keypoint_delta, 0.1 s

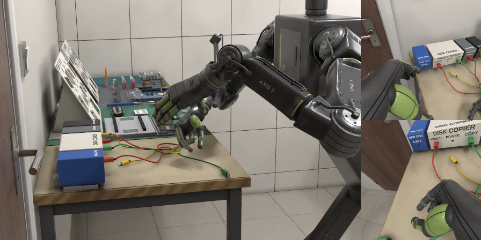R 33 454 1436, 28 64 -72, -96 24 -16, 6, tips 15 32 124, 15 62 126, 7 44 74, -10 40 66, -21 39 59. L -5 313 1279, -11 82 56, 98 0 19, 96, tips 15 12 123, 21 -106 124, 4 -106 125, -13 -107 122, -28 -104 102. Base. Camera 515, -1 25 97, 100 2 0

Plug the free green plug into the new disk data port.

R528499482501517519501511512t501499500i500500499m500500499r500500500l501500500 L500500500500500500500500500 B500500500
